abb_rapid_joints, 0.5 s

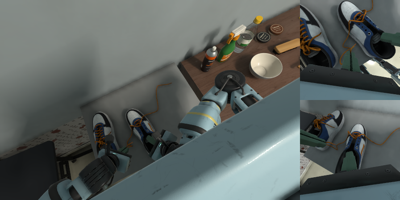R joints 90 24 -91 137 -156 95 84, 387 -8 116, 64 28 -72, 40 -92 0, 0. L joints 114 45 -101 128 -106 64 34, 413 106 112, 19 -29 -94, -79 -61 3, 3. Torso joints 440. Base. Camera 307 -37 744, 33 -11 -94, -59 -80 -11
T_ROB_R: MoveAbsJ [90.3,23.8,-91.3,137.4,-155.8,95.0,83.7], vmax, fine, tool0;
T_ROB_R: g_MoveTo 0.0;
T_ROB_L: MoveAbsJ [113.5,44.7,-100.6,127.8,-105.6,63.6,34.3], vmax, fine, tool0;
T_ROB_L: g_MoveTo 3.2;
Set_torso [440.4];
Set_base [0.0,0.0,0.0];

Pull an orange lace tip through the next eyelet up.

T_ROB_L: MoveAbsJ [110.5,42.8,-96.3,112.6,-84.1,60.0,-4.7], vmax, fine, tool0;
T_ROB_L: g_MoveTo 6.1;
